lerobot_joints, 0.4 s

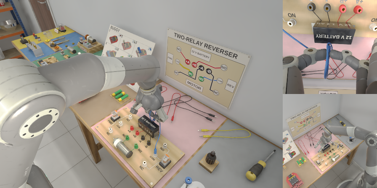R joints 43 27 50 103 -43 62 -86, 625 -33 943, 17 -1 -99, 5 100 0, 2, tips 0 -16 158, 30 107 171, 0 9 161, -30 107 171. Torso joints 649. Base. Camera 212 -388 1553, 52 54 -66, 70 -72 -3
{"j1.pos": 43.3, "j2.pos": 26.5, "j3.pos": 50.4, "j4.pos": 102.6, "j5.pos": -43.5, "j6.pos": 61.6, "j7.pos": -86.2, "grip.pos": 1, "thumb_x.pos": 0.0, "thumb_y.pos": -16.1, "thumb_z.pos": 158.0, "index_x.pos": 30.3, "index_y.pos": 106.8, "index_z.pos": 171.1, "middle_x.pos": 0.0, "middle_y.pos": 9.1, "middle_z.pos": 160.7, "ring_x.pos": -30.3, "ring_y.pos": 106.7, "ring_z.pos": 171.2, "t1.pos": 649.2, "forward.pos": 0.0, "left.pos": 0.0, "turn_left.pos": 0.0}

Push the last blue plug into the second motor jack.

{"j1.pos": 45.6, "j2.pos": 22.1, "j3.pos": 52.3, "j4.pos": 101.9, "j5.pos": -40.8, "j6.pos": 65.1, "j7.pos": -89.4, "grip.pos": 0, "thumb_x.pos": 0.0, "thumb_y.pos": -4.1, "thumb_z.pos": 150.9, "index_x.pos": 30.3, "index_y.pos": 108.7, "index_z.pos": 170.2, "middle_x.pos": 0.0, "middle_y.pos": -9.9, "middle_z.pos": 148.6, "ring_x.pos": -30.3, "ring_y.pos": 108.6, "ring_z.pos": 170.2, "t1.pos": 649.3, "forward.pos": 0.1, "left.pos": 0.0, "turn_left.pos": 0.0}
